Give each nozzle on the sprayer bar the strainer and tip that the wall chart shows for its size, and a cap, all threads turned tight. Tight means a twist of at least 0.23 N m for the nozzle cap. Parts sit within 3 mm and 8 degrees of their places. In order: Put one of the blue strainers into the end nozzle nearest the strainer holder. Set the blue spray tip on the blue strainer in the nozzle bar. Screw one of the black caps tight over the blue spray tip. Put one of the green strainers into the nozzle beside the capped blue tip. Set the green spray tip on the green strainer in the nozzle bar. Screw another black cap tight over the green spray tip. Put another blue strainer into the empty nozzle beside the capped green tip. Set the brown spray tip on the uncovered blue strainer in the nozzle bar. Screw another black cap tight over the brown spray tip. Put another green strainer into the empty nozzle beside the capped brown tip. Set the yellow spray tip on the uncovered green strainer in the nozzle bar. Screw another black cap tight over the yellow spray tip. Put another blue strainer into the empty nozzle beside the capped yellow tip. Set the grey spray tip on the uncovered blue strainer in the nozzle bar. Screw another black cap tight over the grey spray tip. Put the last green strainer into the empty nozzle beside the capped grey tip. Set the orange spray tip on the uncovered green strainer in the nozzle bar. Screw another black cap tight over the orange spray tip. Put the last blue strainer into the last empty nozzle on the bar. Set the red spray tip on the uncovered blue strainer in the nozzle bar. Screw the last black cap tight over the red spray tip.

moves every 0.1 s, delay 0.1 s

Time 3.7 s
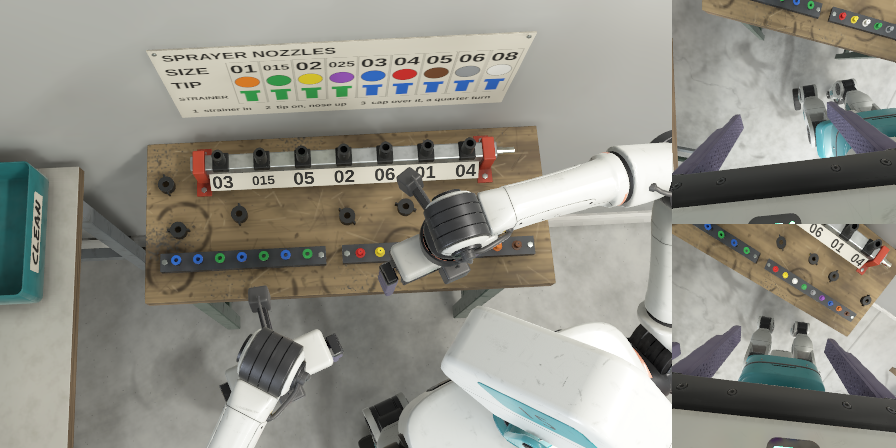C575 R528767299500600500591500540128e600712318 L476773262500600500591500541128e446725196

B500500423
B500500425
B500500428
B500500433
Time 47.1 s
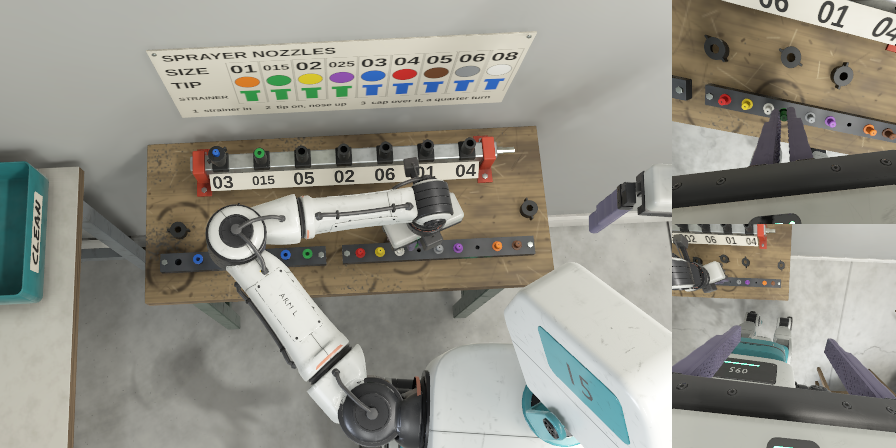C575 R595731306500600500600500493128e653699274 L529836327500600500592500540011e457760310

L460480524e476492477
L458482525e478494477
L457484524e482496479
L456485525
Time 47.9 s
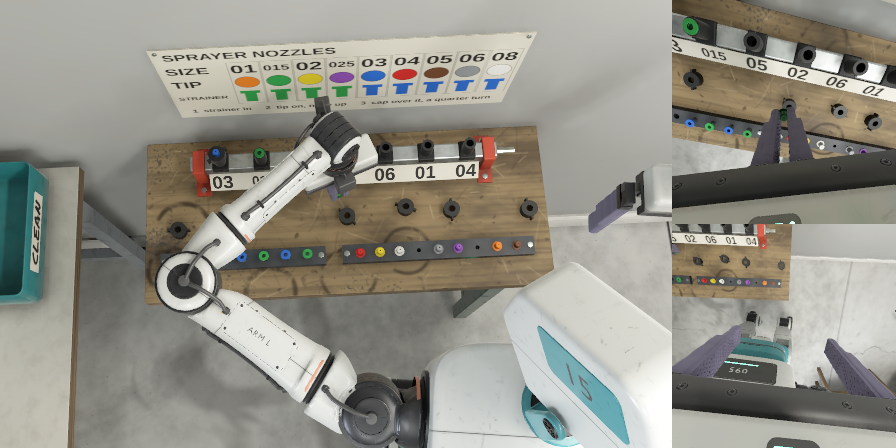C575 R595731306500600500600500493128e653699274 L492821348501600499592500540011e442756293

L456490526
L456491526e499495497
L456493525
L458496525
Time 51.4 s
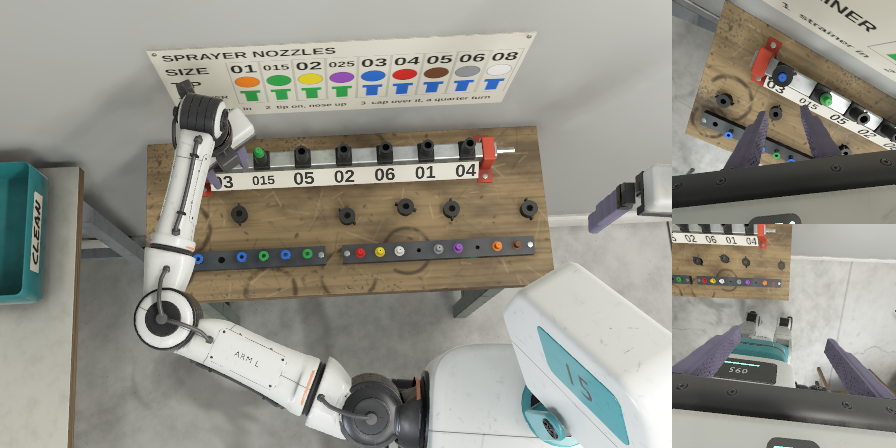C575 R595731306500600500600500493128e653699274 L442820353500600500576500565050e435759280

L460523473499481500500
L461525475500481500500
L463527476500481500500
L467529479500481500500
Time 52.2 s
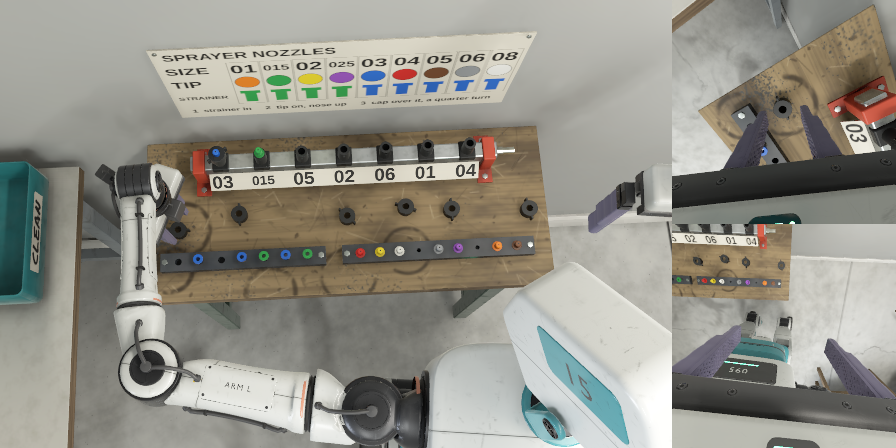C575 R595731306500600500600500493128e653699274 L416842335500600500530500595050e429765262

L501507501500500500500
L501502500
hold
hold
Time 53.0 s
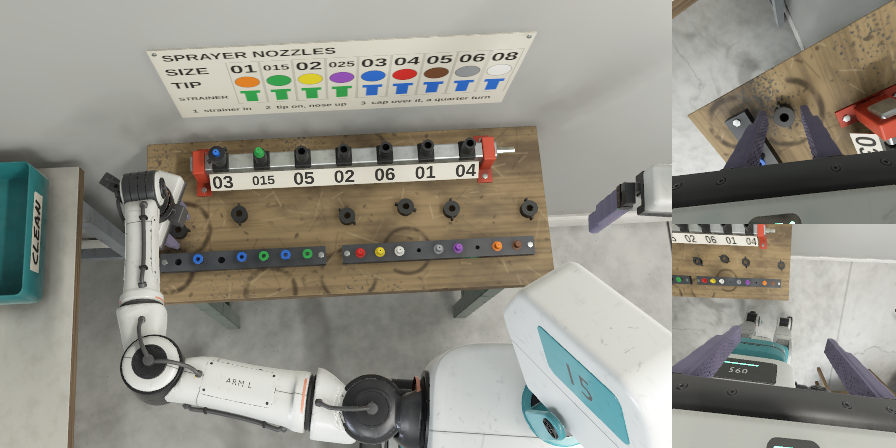C575 R595731306500600500600500493128e653699274 L416850335500600500529500596047e429765263

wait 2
L500500501
hold
L500500500500500500490
hold
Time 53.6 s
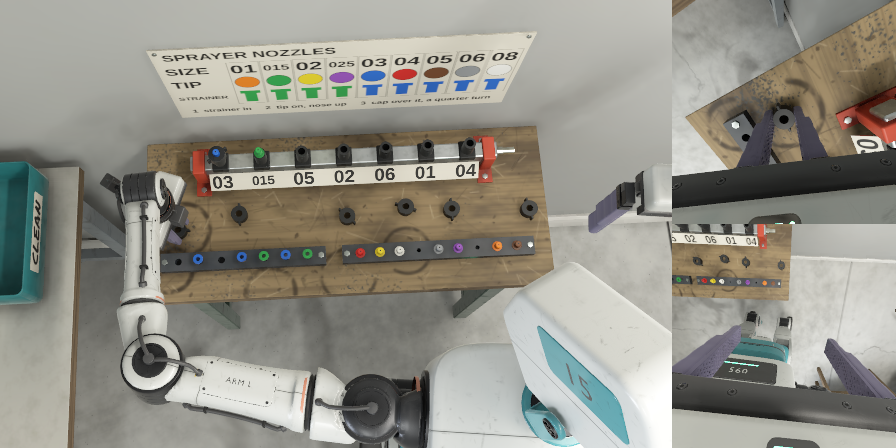C575 R595731306500600500600500493128e653699274 L416850335500600500529500596031e429765263

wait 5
L500489500
L501477501
L503466503500503500500
L507460505499505500500
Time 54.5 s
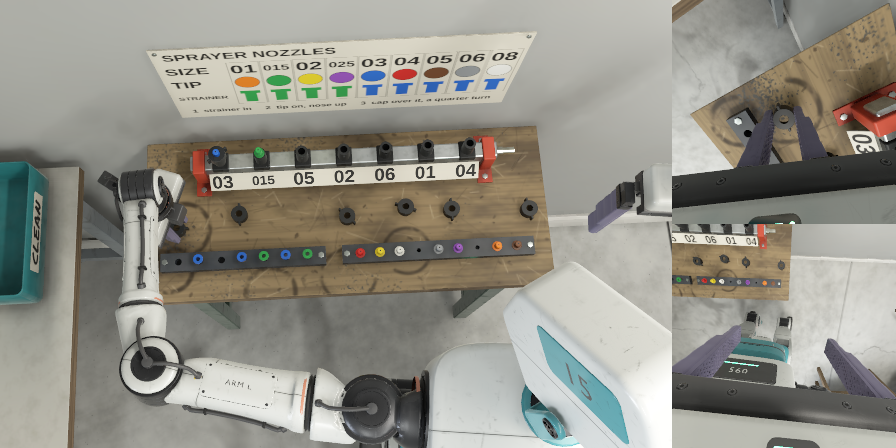C575 R595731306500600500600500493128e653699274 L416845336500600501529500596030e429765262

L514456510499506500500
L520456515500507500500e504492514
Re502499500 L526460520500507500500e505489520
L531464523500507500500e507488525
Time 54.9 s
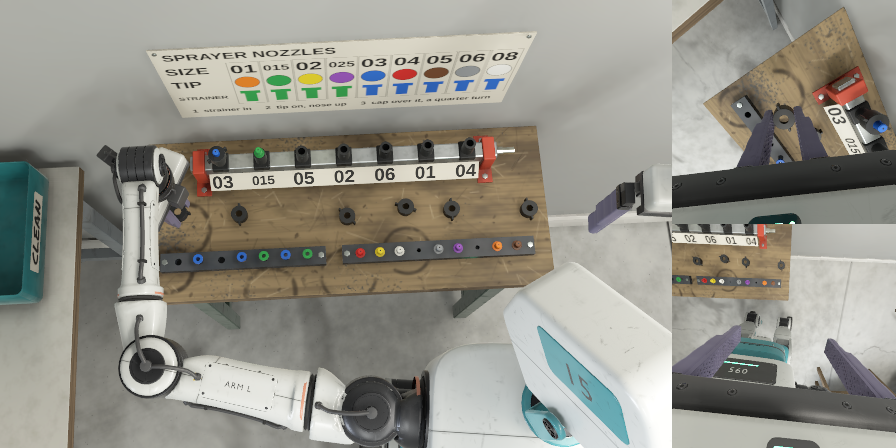C575 R595731306500600500600500493128e653699274 L421827340500600500537500593030e429763265

L534469526499506500500
L536475527499506500500
L539481529500507500500
L540487530501507499500
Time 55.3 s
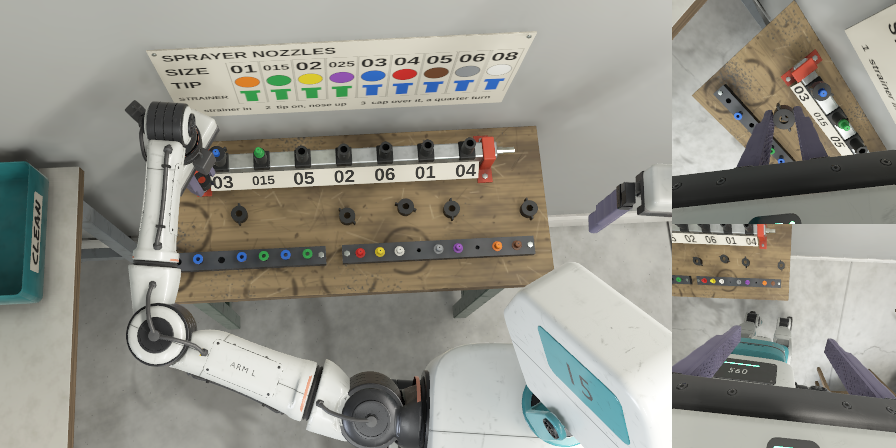C575 R595731306500600500600500493128e653699274 L436813351499600499546501589030e433758277

L541497531500506499500
L539508529500506500500
L528520521501506500500e512500519
L516527513501506500500
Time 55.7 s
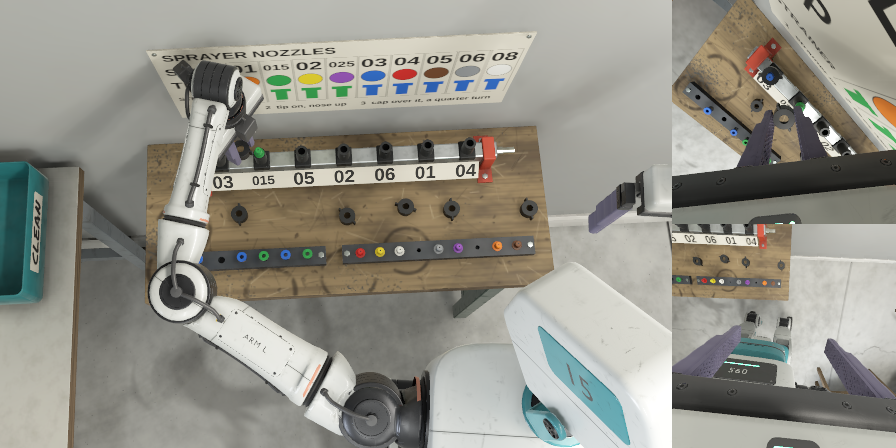C575 R595731306500600500600500493128e653699274 L453811364500600499555501584030e441755291

L506527505
L501522501
L500513500
hold
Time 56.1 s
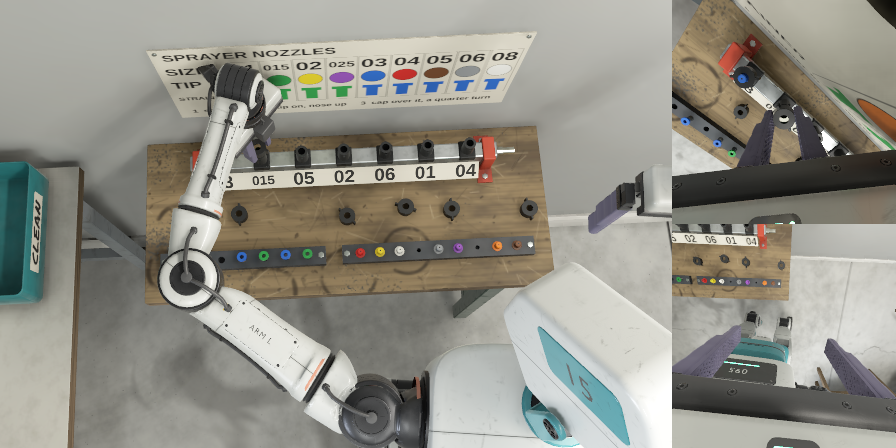C575 R595731306500600500600500493128e653699274 L457822367500600500559500580030e442758294

hold
hold
L499502500
L499504500
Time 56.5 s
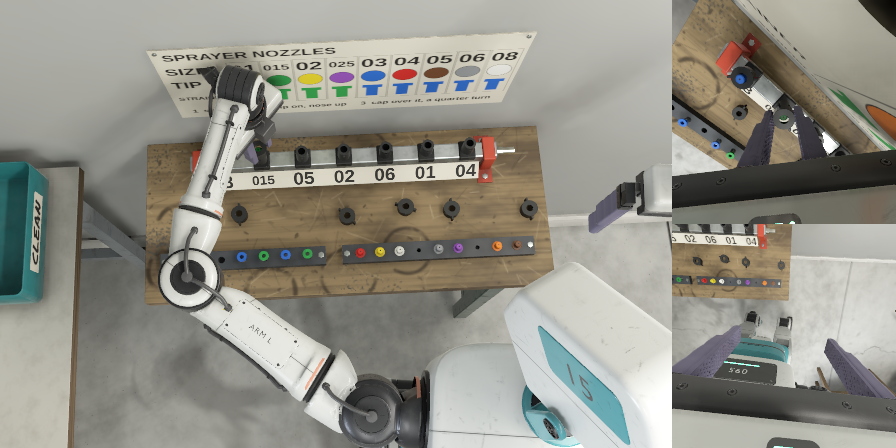C575 R595731306500600500600500493128e653699274 L457823367500600500559500581030e442758294

L500506500
L500507500
L500505500
hold
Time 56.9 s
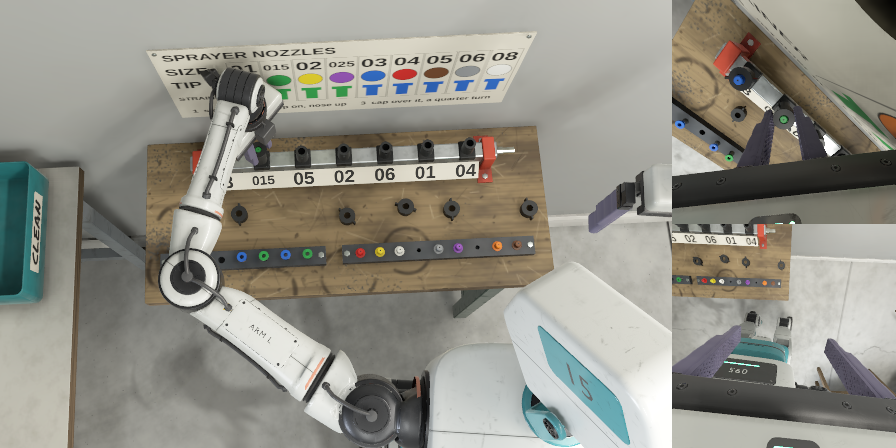C575 R595731306500600500600500493128e653699274 L457825367500600500559500581030e442759294

L501500501
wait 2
L500500500
L500501500
L500503500
L500506499500504500500
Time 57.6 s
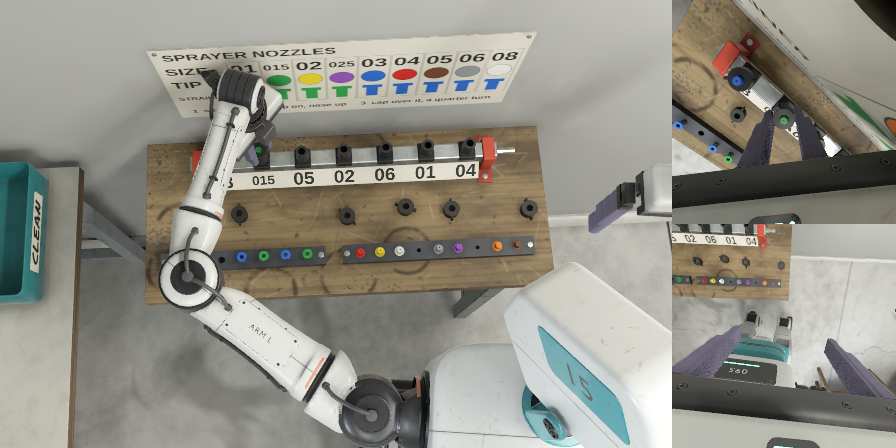C575 R595731306500600500600500493128e653699274 L457826367500600500559500581030e442759294

L500505499500524500500
L500502500500544499500
L500502500499553499500e501499501
L500501500500556500500
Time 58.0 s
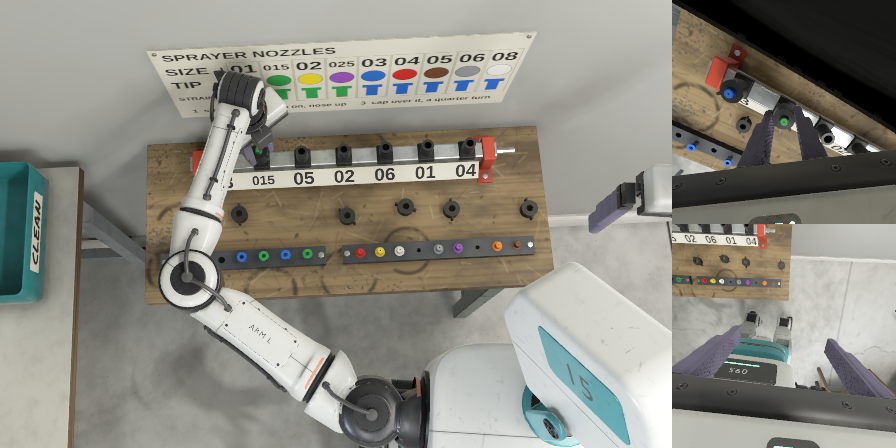C575 R595731306500600500600500493128e653699274 L457827367500600500577500564030e442760294

L500501500500556500500
L500501500500555500500
L500500500500555500500e500500500
L500500500499552500500
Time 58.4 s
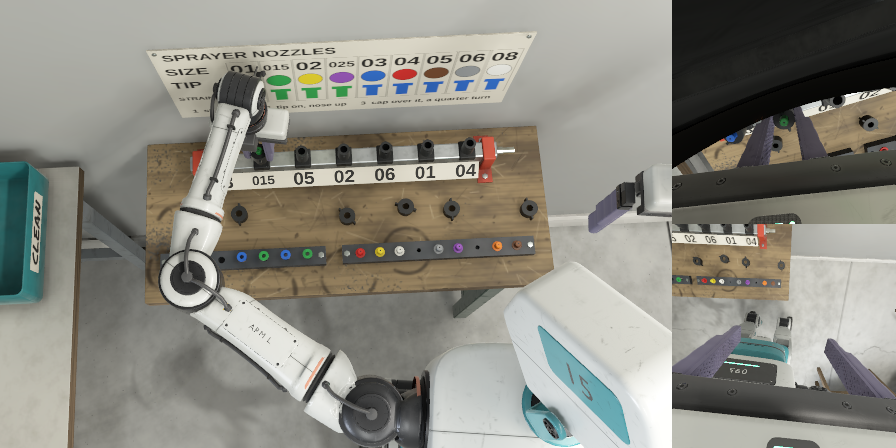C575 R595731306500600500600500493128e653699274 L457827367500600500599500487030e442760293

L500499500499533500500
hold
L500499500500504500500
hold
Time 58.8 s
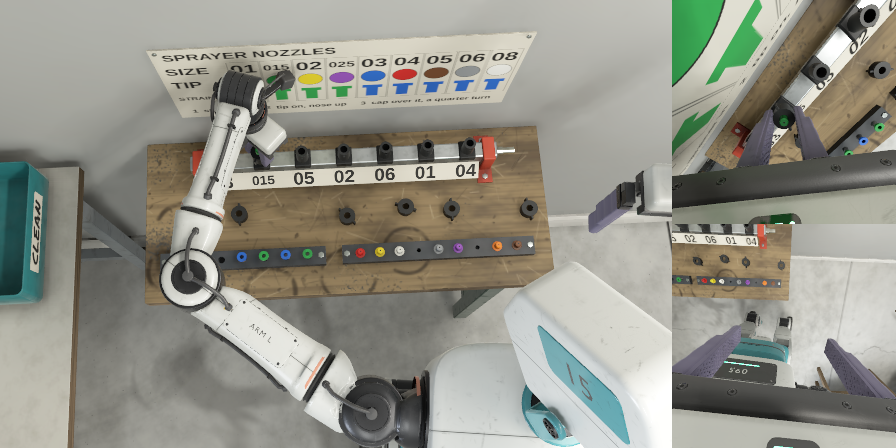C575 R595731306500600500600500493128e653699274 L457828367500600499575500434031e442760294

hold
L500499500500501500517
hold
hold
hold
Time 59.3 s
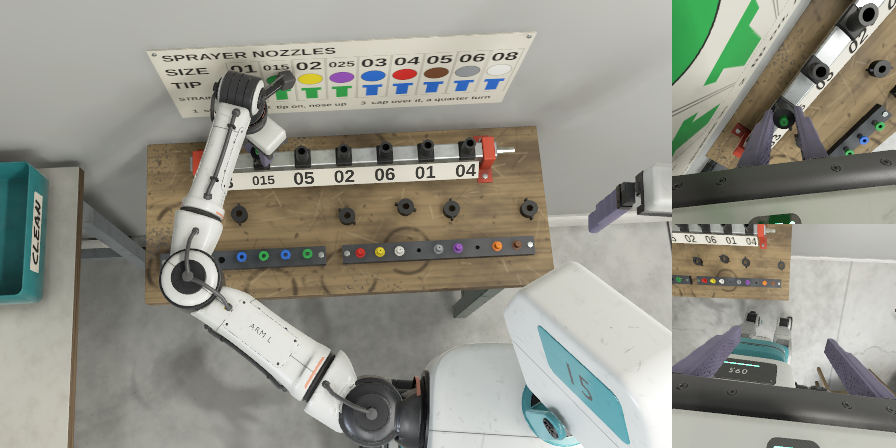C575 R595731306500600500600500493128e653699274 L457828367500600500575500434031e442760294

L500498500
L500486500
L498474497500499499482
L490476484500493500500
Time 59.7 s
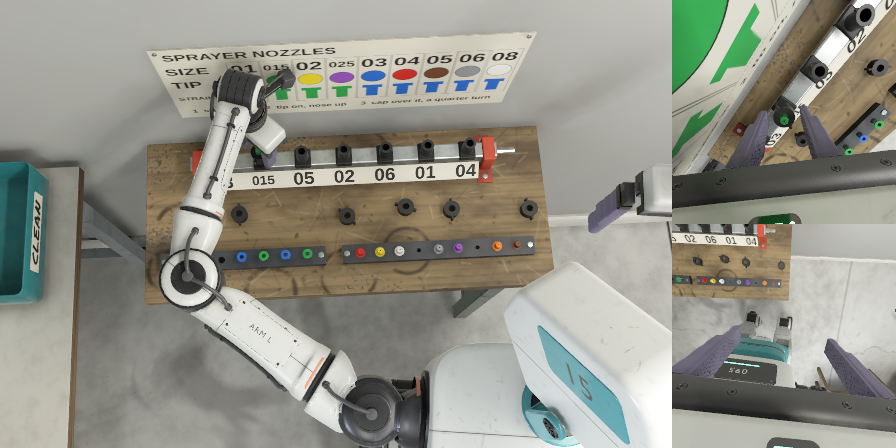C575 R595731306500600500600500493128e653699274 L457825367500600500574500433048e442759294

L480486469500486500500e481495468
L474497460500483500500
L473506457500483499500
L473513458499483500500
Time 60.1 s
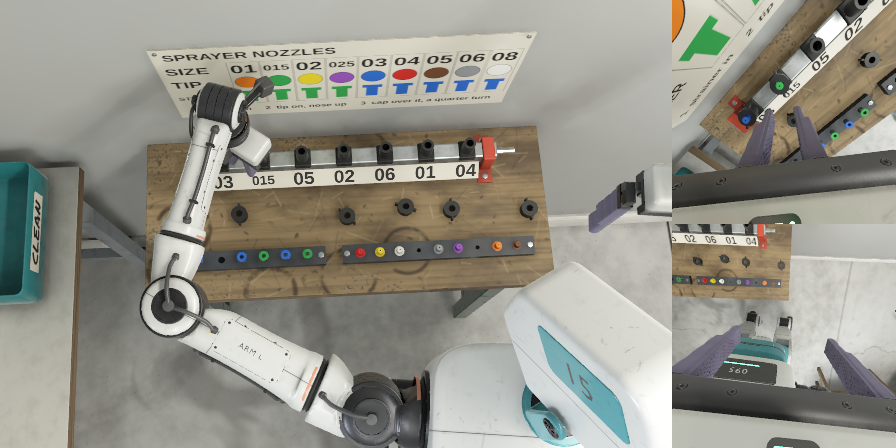C575 R595731306500600500600500493128e653699274 L450818356500600501585501447030e435758282

L473516459499483500500
L474518459499483500500
L474519460499483500500
L475522461499484500500
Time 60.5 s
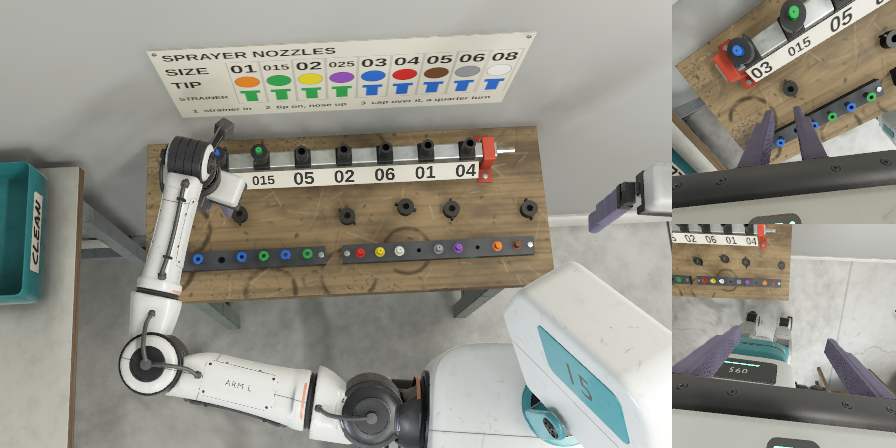C575 R595731306500600500600500493128e653699274 L438825338500600501595500470030e429763263

L477524464500484500500
L481526471500483500500
L487525480500484500500
L494522490499490500500
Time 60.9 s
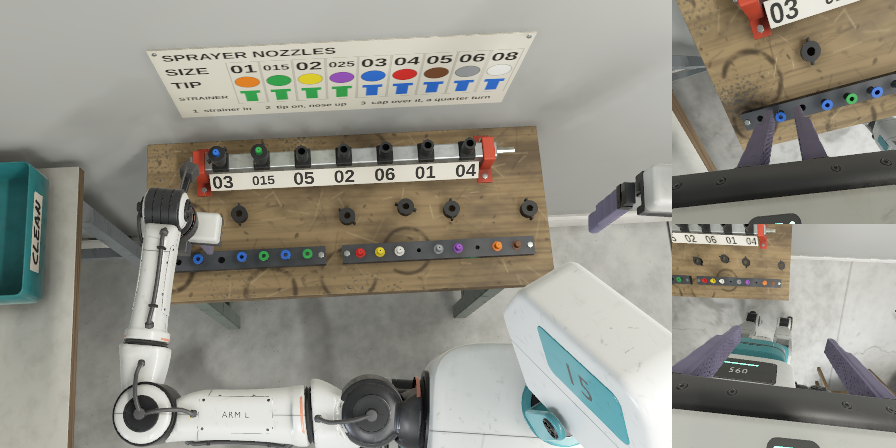C575 R595731306500600500600500493128e653699274 L429835322500600501600500495030e428766247

L498518497
L500511500
hold
hold
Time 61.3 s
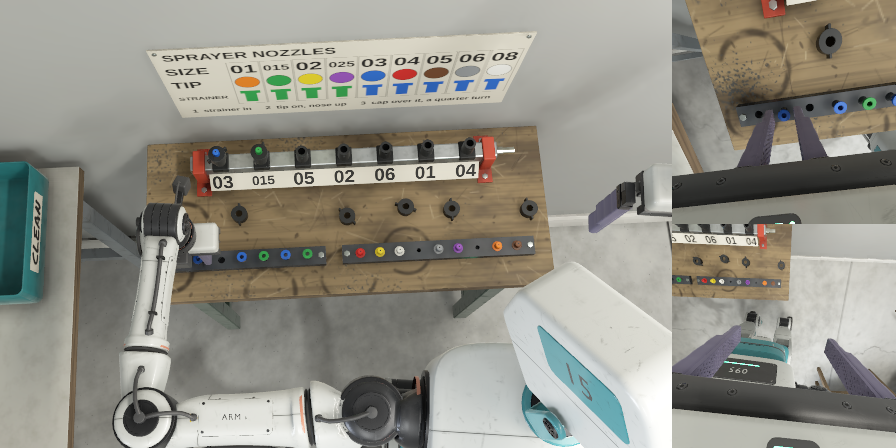C575 R595731306500600500600500493128e653699274 L427843320500600500600500504030e428766245

hold
L500500501500500500485
hold
L500500500
hold
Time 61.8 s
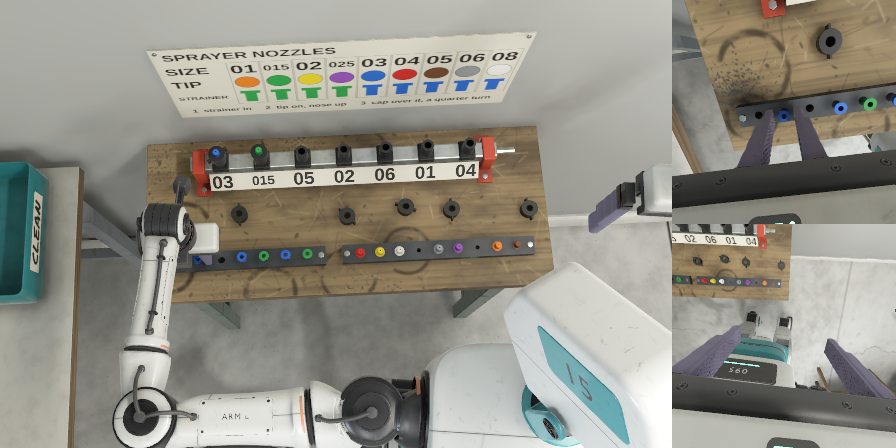C575 R595731306500600500600500493128e653699274 L427843320500600500600500504030e428766245

hold
hold
L500498500
L500489500500500500496
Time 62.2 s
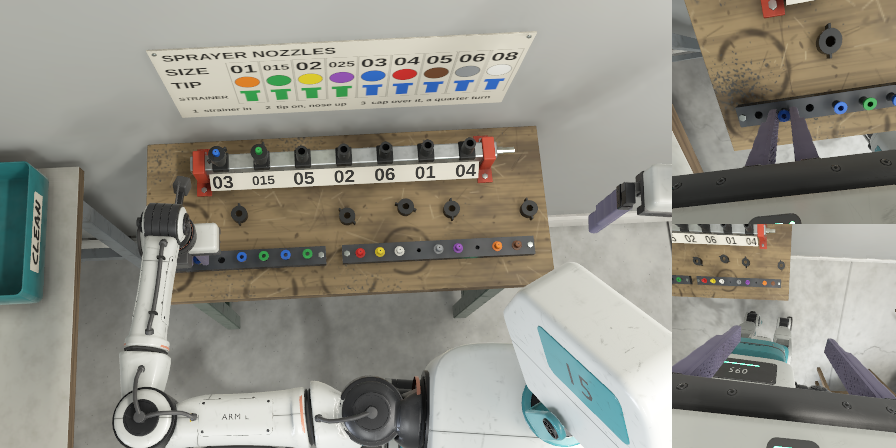C575 R595731306500600500600500493128e653699274 L427843320500600500600500504018e428766245

L502479502
L510473509
L520472519
L529474528500500500500
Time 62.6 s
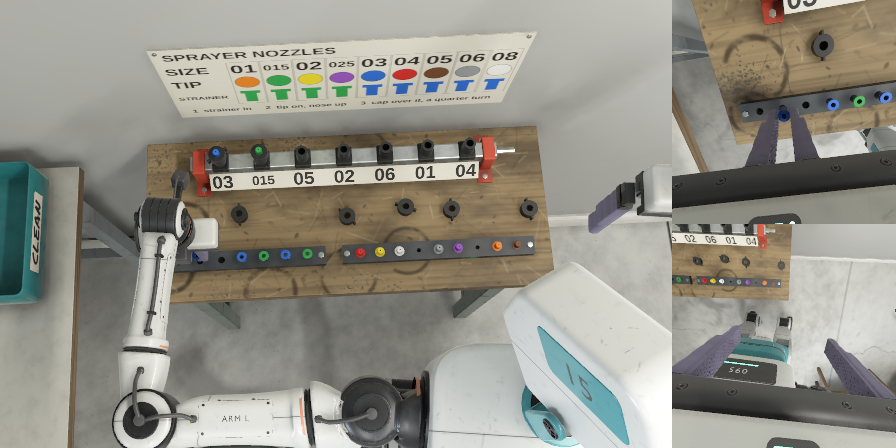C575 R595731306500600500600500493128e653699274 L428837320500600500600500504018e428765246

L535478533
L538481536
L539482537
Re500500501 L539484537e511488543
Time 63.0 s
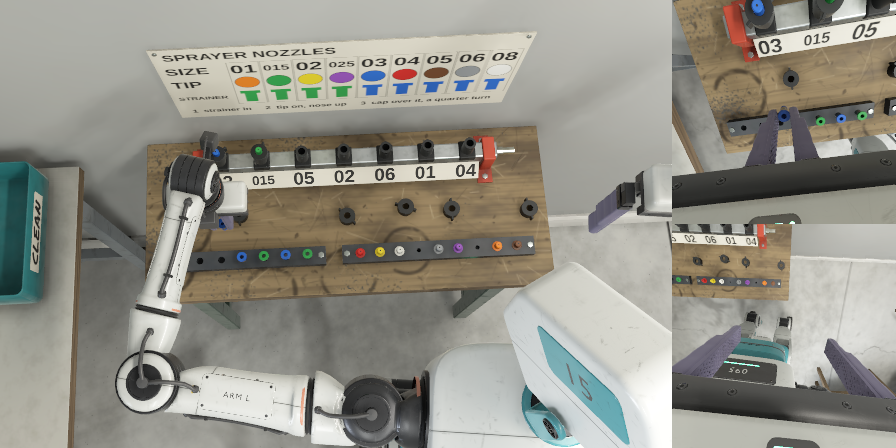C575 R595731306500600500600500493128e653699274 L443825335500600500600500504018e429763261

L538485537
L538486537
L539488536
L537489535
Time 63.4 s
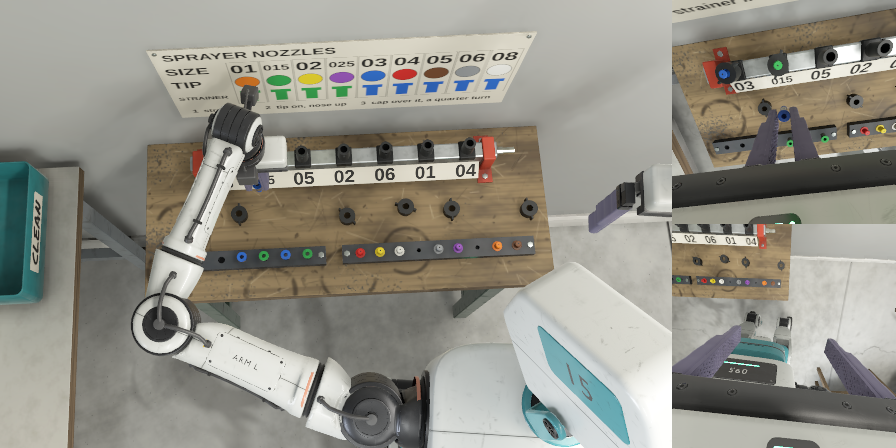C575 R595731306500600500600500493128e653699275 L460818351500600499600500504018e435758281

L534491532
L528495526
L521499520
L511505511
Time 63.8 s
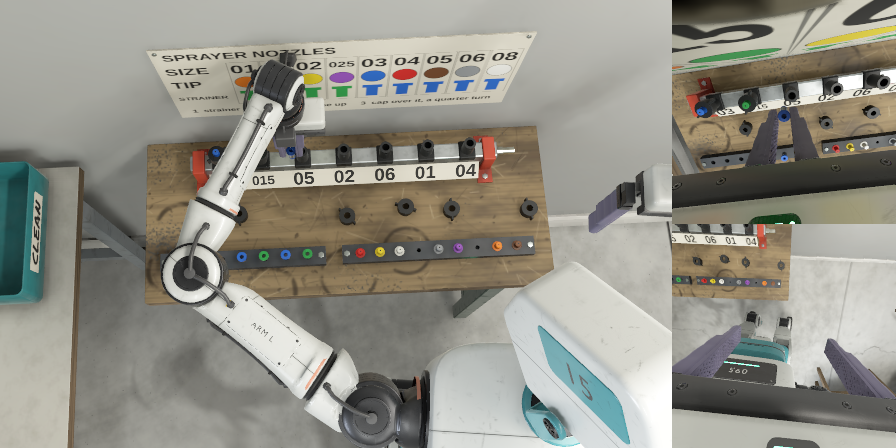C575 R595731306500600500600500493128e653699275 L475814365500600499600500504018e445755297

L503509503
L500507500
hold
hold
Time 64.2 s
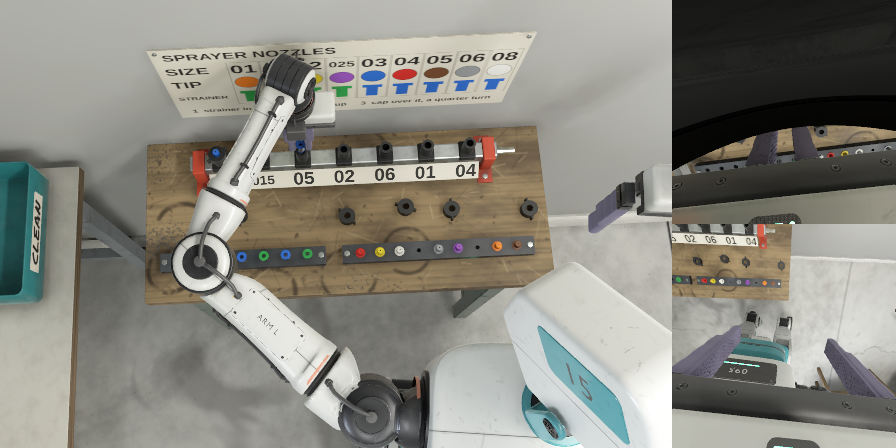C575 R595731306500600500600500493128e653699275 L477817368500600500600500504018e447756299

hold
L499503500
L499507500
L500513500
L500517500e499502499
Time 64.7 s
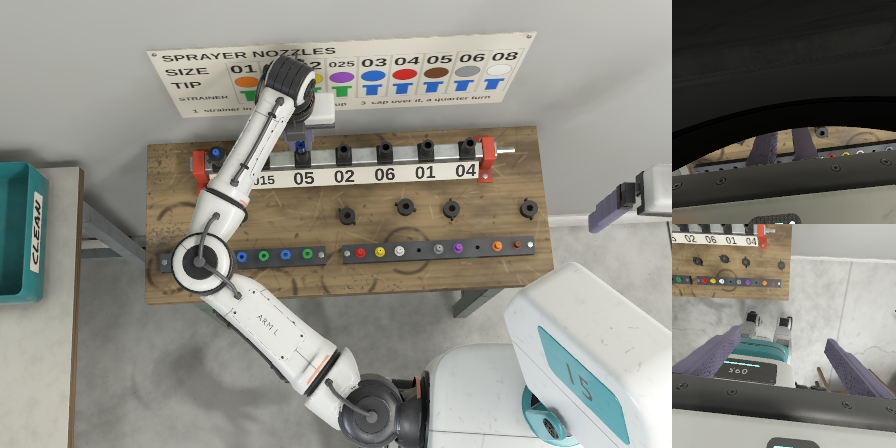C575 R595731306500600500600500493128e653699275 L477818368500600500600500504018e447757299

L500518501
L500515501
L500509500
hold
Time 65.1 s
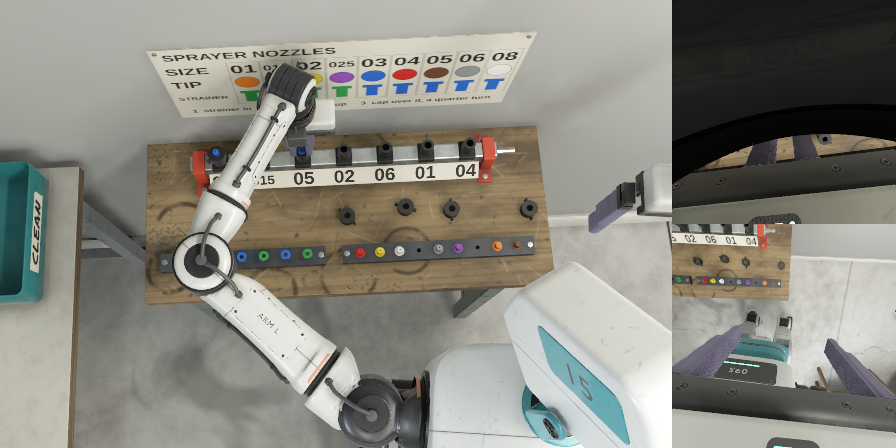C575 R595731306500600500600500493128e653699275 L477825368500600500600500504018e447758299

hold
L500500500500500500510
L500500500500500500508
hold
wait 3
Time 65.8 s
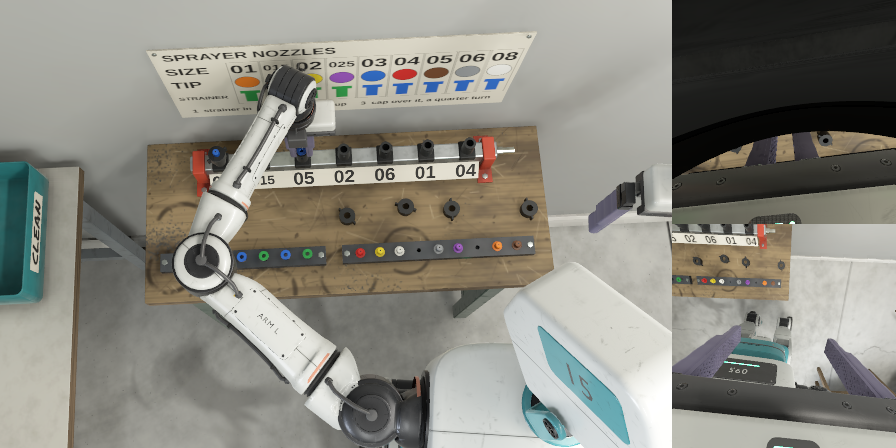C575 R595731306500600500600500493128e653699275 L477826368500600500600500504019e447759299

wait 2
L500499500
L500494500
L501486499
L505477495
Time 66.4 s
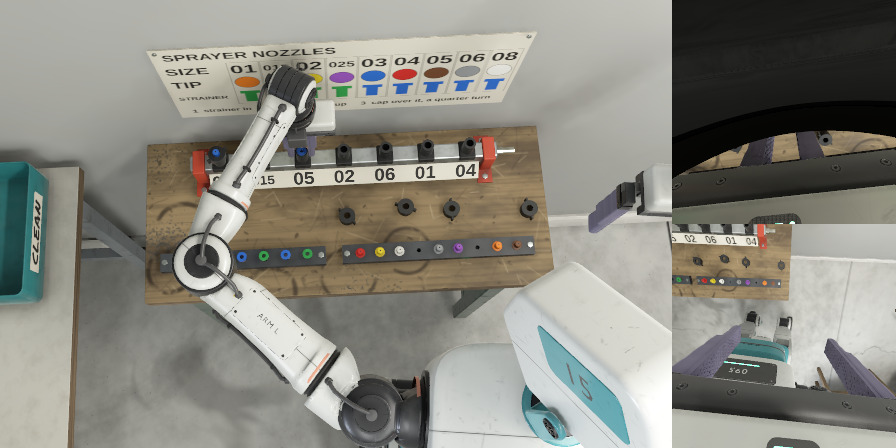C575 R595731306500600500600500493128e653699275 L477825368500600500600500504026e447758299

L511472490500499500500
L524472485
L535477481
L543485479499499500500e506491505
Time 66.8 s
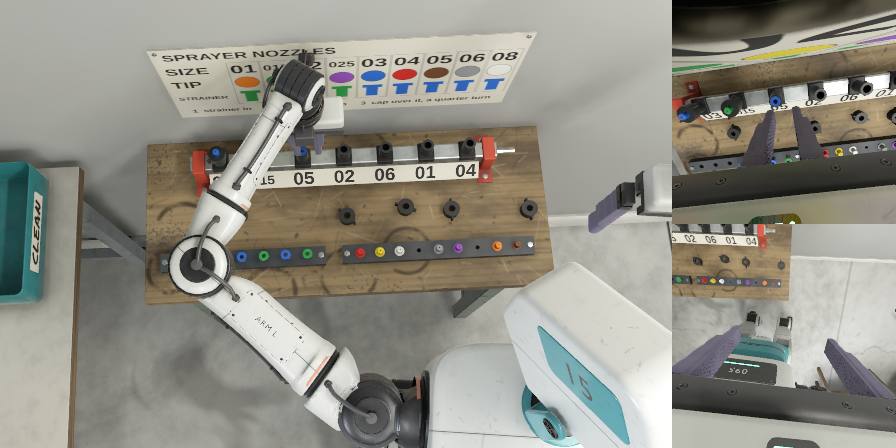C575 R595731306500600500600500493128e653699275 L483814364500600501600500505026e446755298

L545491479e509491508
L547497480500499500500e512493511
L547500481e514495513
L547503480499499499500e517495515
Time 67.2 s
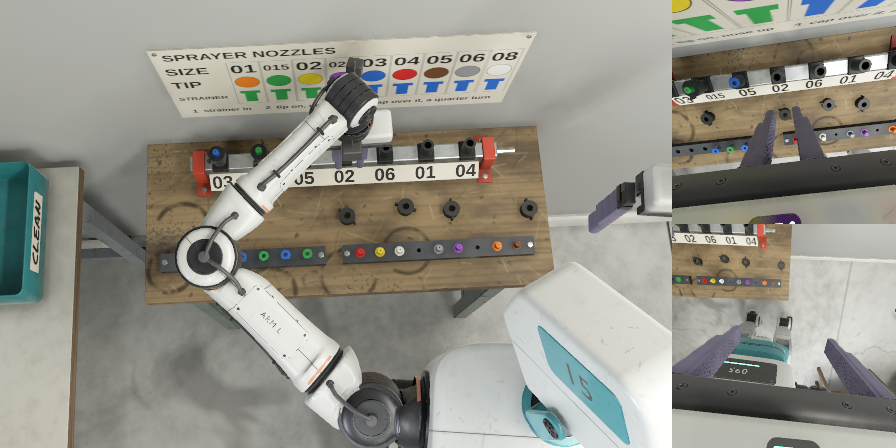C575 R595731306500600500600500493128e653699275 L502810355499600501600500506026e450751302

L548505481499499499500e520497517
L548507482
L547509482500499499500
L546511482
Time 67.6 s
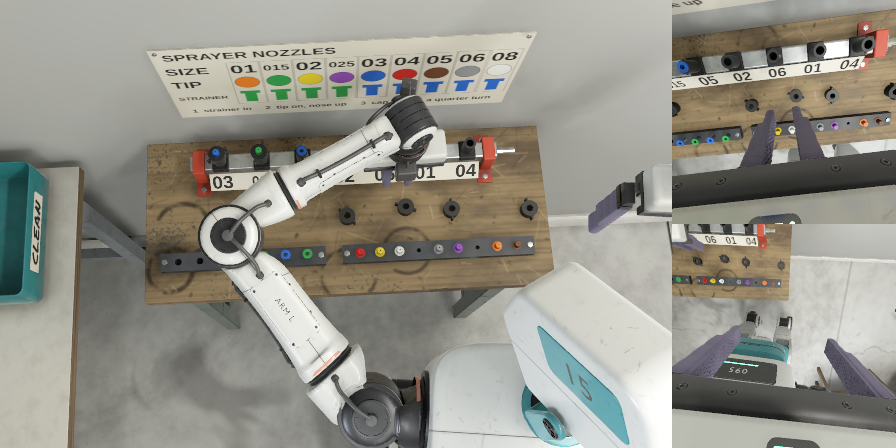C575 R595731306500600500600500493128e653699275 L523811347500600500600500508026e459750309

L546512482500499500500
L546513483e533499518
L546514483500499499500e535498516
L545516483
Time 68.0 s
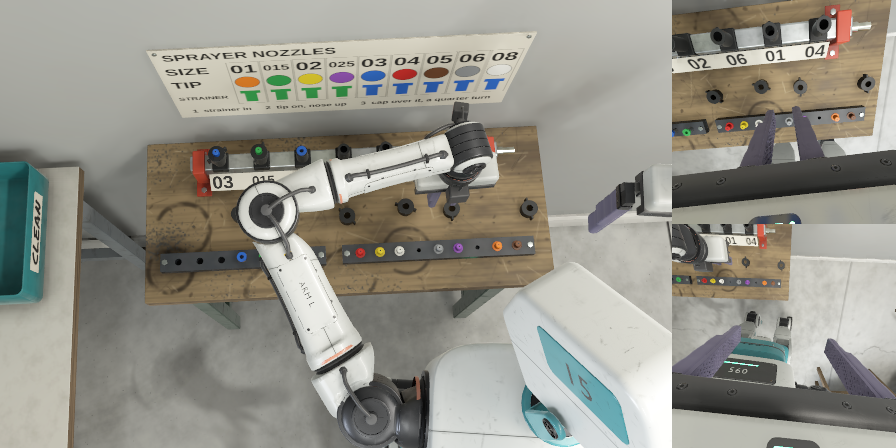C575 R595731306500600500600500493128e653699275 L544817339499600500600501509026e472750318

L545518484
L544520485500499500500
L543522484
L541526485500499499500
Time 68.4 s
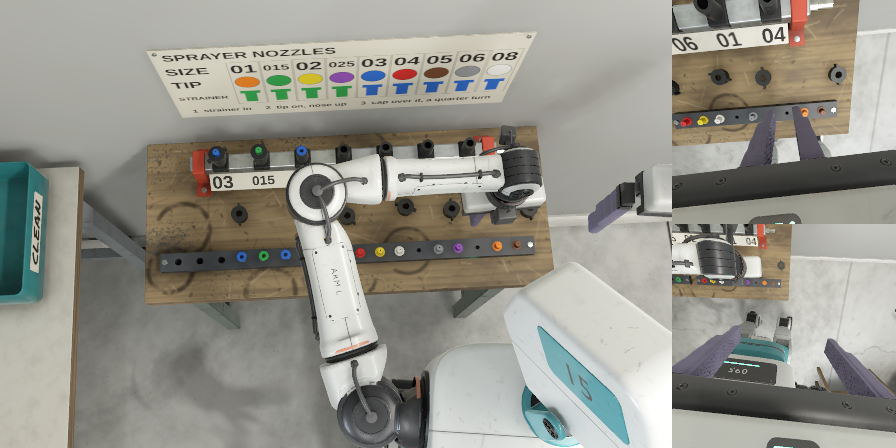C575 R595731306500600500600500493128e653699275 L563825332499600500599501511026e489752324

L537529487500499499500
L528530490500499499500e528513502
L517530494
L507525498
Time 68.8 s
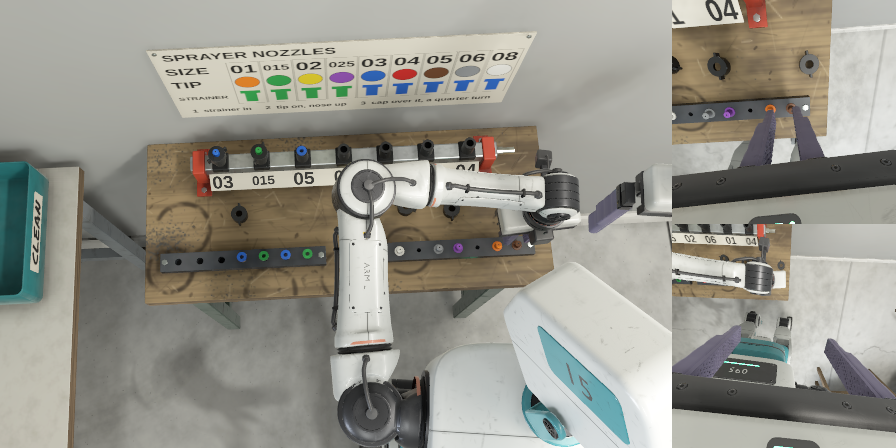C575 R595731306500600500600500493128e653700275 L579837327499600500599501512026e505758326

L502518499
L500510500
hold
hold
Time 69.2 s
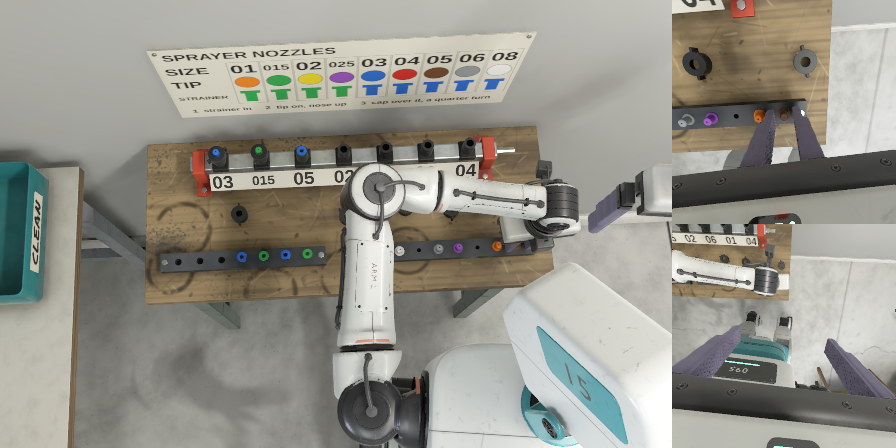C575 R595731306500600500600500493128e652700274 L581845326500600500599500512026e507763327

hold
L500500500500500500481
hold
hold
hold
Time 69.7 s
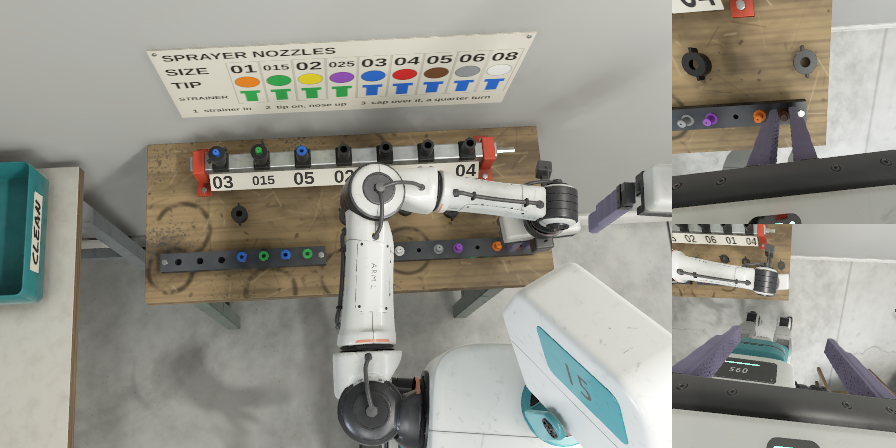C575 R595731306500600500600500493128e652700274 L581845326500600500599500512011e507763327

hold
hold
L500495500
L500487500
L494479503
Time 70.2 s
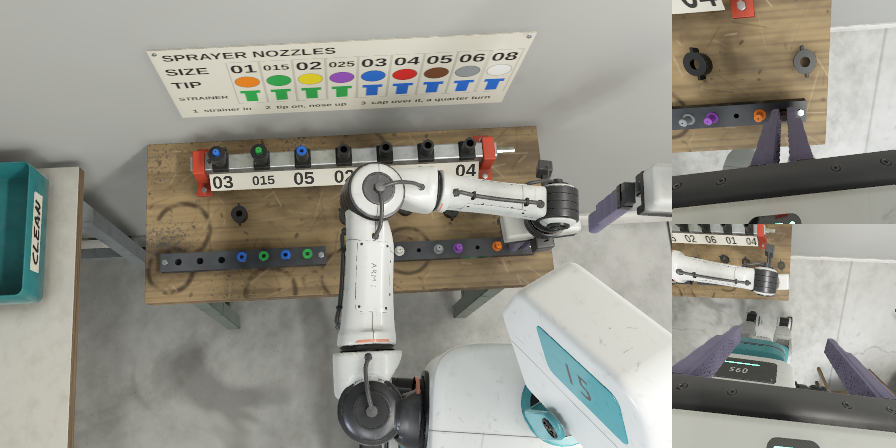C575 R595731306500600500600500493128e653700274 L581845326500600500599500512011e507762327

L485474506
L473472511
L462475516
L456479518e457486493
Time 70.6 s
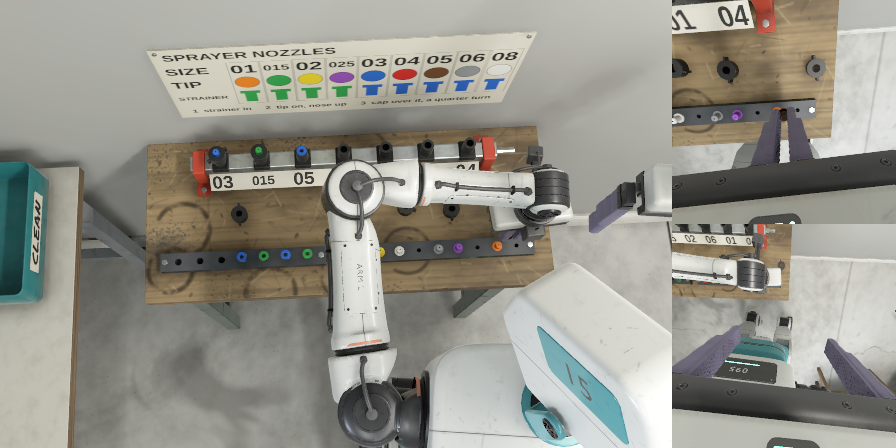C575 R595731306500600500600500493128e653700274 L573832330500600500599500512011e500757326

L454482518
L453485519
L453487520
L453487520
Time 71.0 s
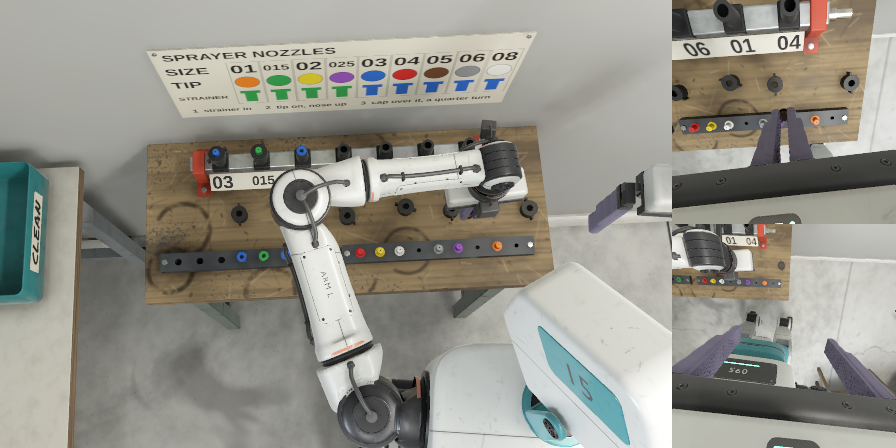C575 R595731306500600500600500493128e653699275 L552825338501600500599499512011e481753322

L452488520
L451490520e468496482
L452491520
L452491520
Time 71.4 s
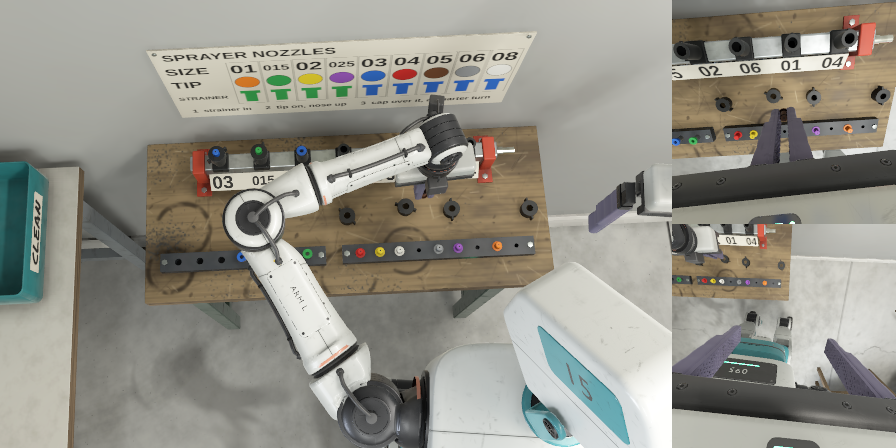C575 R595731306500600500600500493128e653699275 L531820346500600500599500512011e465752314

L451492520
L451493520
L451494520
L452495521e485498485
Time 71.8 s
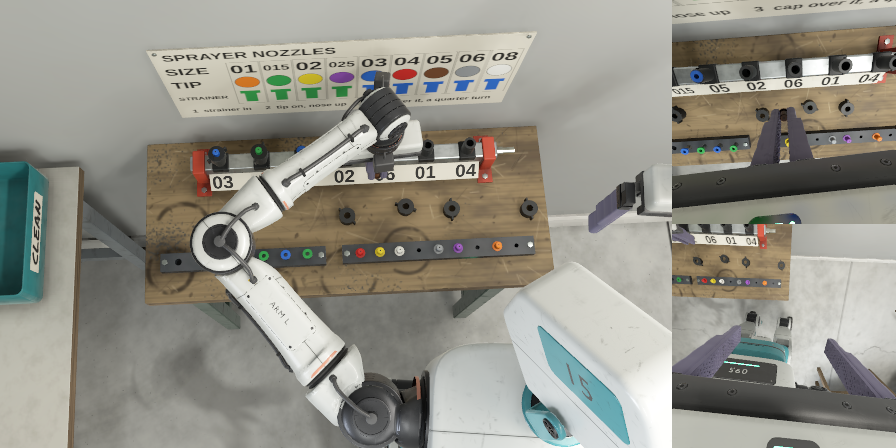C575 R595731306500600500600500493128e653699275 L510817355501600500599499512011e454753306

L451496521
L452498520
L454501519
L461504516
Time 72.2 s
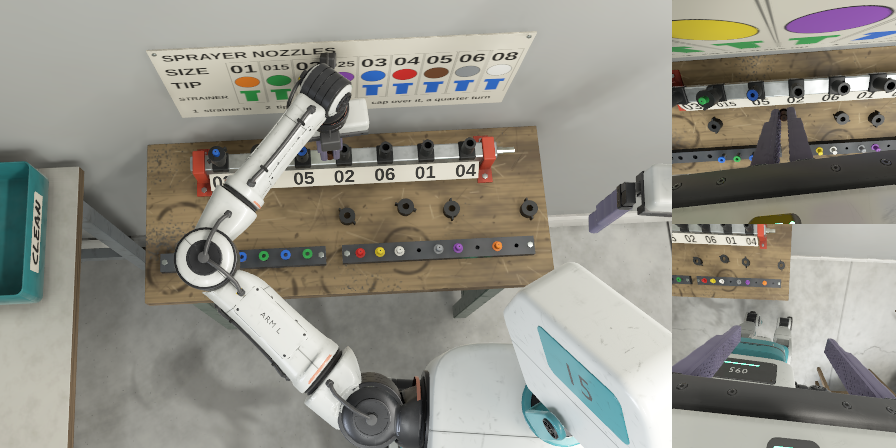C575 R595731306500600500600500493128e653700275 L491815363500600500599500512011e448754301

L471508512
L483511508
L493512503
L499509500500499500500
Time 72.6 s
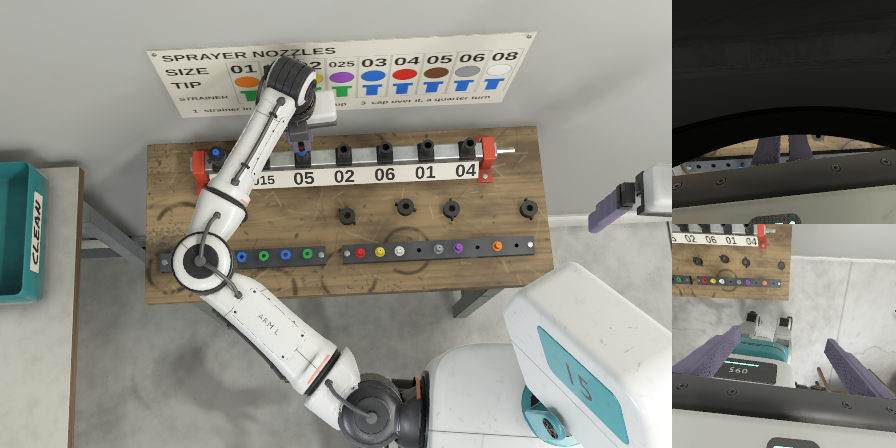C575 R595731306500600500600500493128e653700275 L477819368500600500599500512011e447756299

L500504500
hold
hold
hold
L501502500
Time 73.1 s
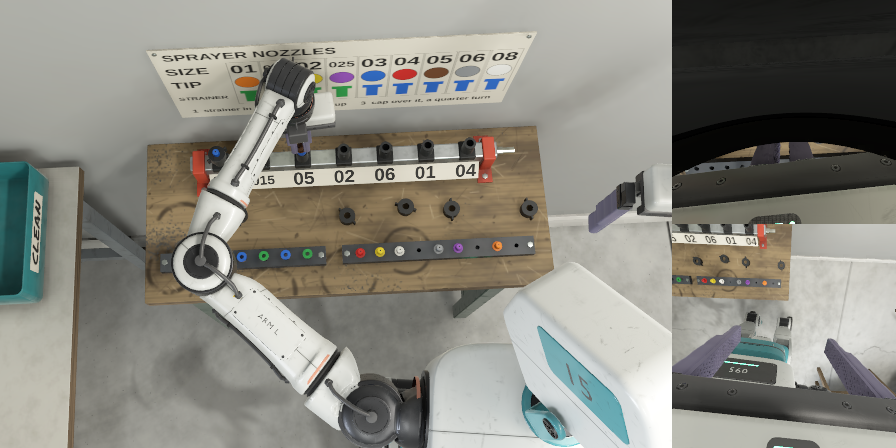C575 R595731306500600500600500493128e653700275 L477821368500600500599500513011e447757299

L501505500
L500507500
L500508500
L500505500
